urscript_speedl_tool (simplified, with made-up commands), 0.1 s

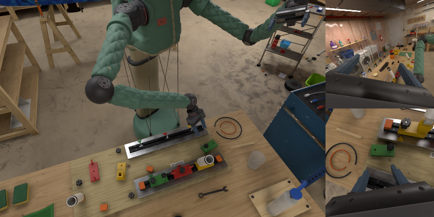R 219 1031 700, 39 85 -35, -67 0 -75, 62. L 512 442 823, -53 7 -84, -75 42 51, 110. Base. Camera 1124, -1 76 64, 100 1 0

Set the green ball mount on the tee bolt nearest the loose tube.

right: speedl(in_tool([0.044, -0.001, 0.025, 0.39, -0.01, -0.63]), a=5)
right: rq_move(111)
left: speedl(in_tool([0.000, 0.000, 0.000, 0.00, 0.00, 0.00]), a=5)
left: rq_move(0)
set_base([0.000, 0.000, 0.00])
